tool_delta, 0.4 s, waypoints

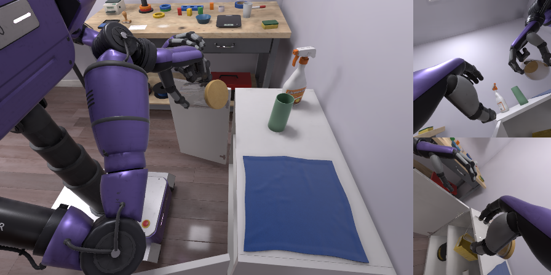R -64 463 643, 36 93 3, 58 -25 78, 92, tips 27 22 218, 41 139 219, 11 139 220, -17 75 98, -39 73 89. L -79 500 942, 83 27 -49, -27 96 7, 131, tips 26 -3 217, 37 -160 219, 7 -160 219, -22 -161 213, -48 -163 188. Camera 1427, -3 75 66, 100 4 0

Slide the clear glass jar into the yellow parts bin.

R562515469518524526486t500528497i499486499m500486497r499500500l501500500 L611495456519509503500t500501501i500500500m500500500r500500500l500500500
